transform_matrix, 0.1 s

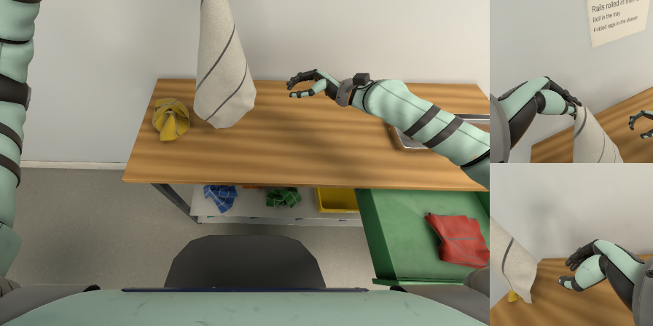R 536 -126 1003, -7 94 -34, 100 8 0, 22, tips 13 22 104, 17 57 105, 3 56 105. L 542 60 1234, 11 -54 -84, -99 2 -15, 0, tips 13 -35 106, 20 -43 106, 3 -38 105. Base. Head 0 55. Camera 125 -1 1356, 47 0 -88, 0 -100 0
right matrix: -0.030 0.997 -0.071 0.536 0.337 0.077 0.938 -0.126 0.941 0.005 -0.338 1.003; gripper: 0.022; thumb: 0.013 0.022 0.104; index: 0.017 0.057 0.105; middle: 0.003 0.056 0.105
left matrix: -0.096 -0.989 0.115 0.542 -0.844 0.020 -0.535 0.060 0.527 -0.148 -0.837 1.234; gripper: 0.000; thumb: 0.013 -0.035 0.106; index: 0.020 -0.043 0.106; middle: 0.003 -0.038 0.105
base: 0.000 0.000 0.000
head: 0.001 0.959

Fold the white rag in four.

right matrix: -0.030 0.997 -0.071 0.536 0.337 0.077 0.938 -0.126 0.941 0.004 -0.339 1.003
left thumb: 0.015 -0.061 0.095; index: 0.016 -0.028 0.099; middle: 0.004 -0.032 0.101
head: -0.001 0.959
